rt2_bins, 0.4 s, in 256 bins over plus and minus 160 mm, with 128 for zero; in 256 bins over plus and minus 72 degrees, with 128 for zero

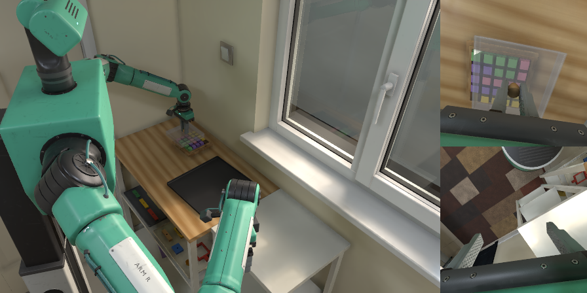R 440 -235 294, 0 0 -100, 0 100 0, 110. L 435 682 85, -1 0 -100, -43 90 0, 19. Base. Camera 231 -841 1129, 20 77 -60, 97 -25 0

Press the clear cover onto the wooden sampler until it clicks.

0 128 128 128 128 128 128 0 148 116 125 128 128 128 235 128 128 128
